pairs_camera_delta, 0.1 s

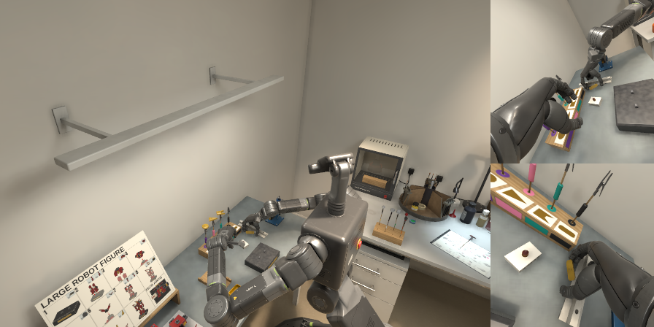R 33 394 1734, -5 91 42, -83 -28 49, 60, tips 15 9 124, 24 84 126, 7 84 125, -10 40 66, -22 39 60. L -63 380 1478, 16 62 77, -10 79 -61, 40, tips 15 -19 125, 24 -74 126, 6 -74 126, -10 -40 66, -22 -39 60. Base. Camera 1961, 0 -87 -48

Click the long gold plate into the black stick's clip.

R: position x=+0 y=+0 z=+0 rotation rx=+0.0 ry=+0.0 rz=-0.1 grip=+1 thumb thumb_x=+0 thumb_y=+0 thumb_z=+0 index index_x=+0 index_y=+0 index_z=+0 middle middle_x=+0 middle_y=+0 middle_z=+0 ring ring_x=+0 ring_y=+1 ring_z=-1 little little_x=+0 little_y=+0 little_z=+0 | L: position x=+0 y=+0 z=+0 grip=+1 thumb thumb_x=+0 thumb_y=+0 thumb_z=+0 index index_x=+0 index_y=+0 index_z=+0 middle middle_x=+0 middle_y=+0 middle_z=+0 ring ring_x=+0 ring_y=+0 ring_z=+0 little little_x=+0 little_y=+0 little_z=+0 | base forward=+0 left=+0 turn_left=+0.0
